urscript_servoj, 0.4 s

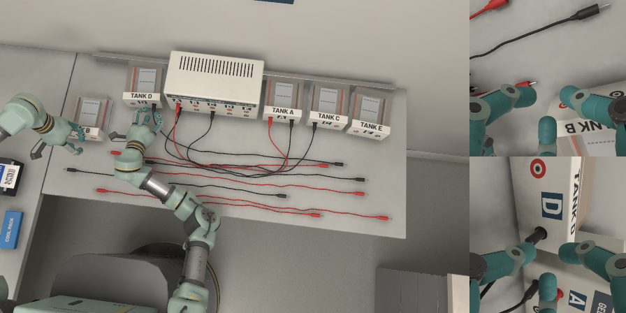R joints 54 3 -62 85 20 -92 120, 690 29 79, 89 0 -46, 40 -48 78, 25, tips 0 -21 147, 17 10 146, -18 11 147. L joints 88 42 -82 84 136 -113 0, 544 229 127, -8 -20 -98, -18 97 -18, 26, tips 0 21 147, 17 -10 147, -18 -11 147. Torso joints 309. Base. Camera 283 -320 1242, 25 3 -97, 13 -99 0
servoj([0.9354, 0.0562, -1.0845, 1.4760, 0.3565, -1.6137, 2.0955]) # right
rq_move(210) # right
set_thumb([0.000, -0.021, 0.147]) # right
set_index([0.017, 0.010, 0.146]) # right
set_middle([-0.018, 0.011, 0.147]) # right
servoj([1.5396, 0.7269, -1.4260, 1.4688, 2.3804, -1.9738, 0.0048]) # left
rq_move(209) # left
set_thumb([0.000, 0.021, 0.147]) # left
set_index([0.017, -0.010, 0.147]) # left
set_middle([-0.018, -0.011, 0.147]) # left
set_torso([0.309])
set_base([0.000, 0.000, 0.0000])

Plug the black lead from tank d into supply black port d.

servoj([1.0282, 0.1859, -1.0836, 1.5962, 0.6733, -1.5408, 1.8036]) # right
set_index([0.018, 0.010, 0.146]) # right
set_middle([-0.019, 0.010, 0.146]) # right
servoj([1.4863, 0.7066, -1.3509, 1.5928, 2.2091, -1.9703, -0.2282]) # left
set_thumb([0.000, 0.022, 0.147]) # left
set_index([0.017, -0.010, 0.146]) # left
set_base([0.000, 0.000, 0.0001])
